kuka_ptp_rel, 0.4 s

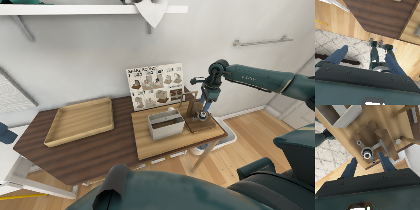R joints 87 73 -91 102 -92 86 141, 432 -395 181, 1 0 -100, 92 -39 0, 64. L joints 114 72 -79 125 -63 112 -121, 311 292 378, 0 0 -100, 0 -100 0, 110. Torso joints 459. Base. Camera 108 -26 573, 70 -23 -68, -31 -95 0

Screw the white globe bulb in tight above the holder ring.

R: PTP_REL {A1 -0.11, A2 -7.92, A3 2.00, A4 -4.20, A5 0.14, A6 1.92, A7 -33.53}
L: PTP_REL {A1 0.03, A2 0.05, A3 0.02, A4 0.06, A5 0.04, A6 0.01, A7 0.02}
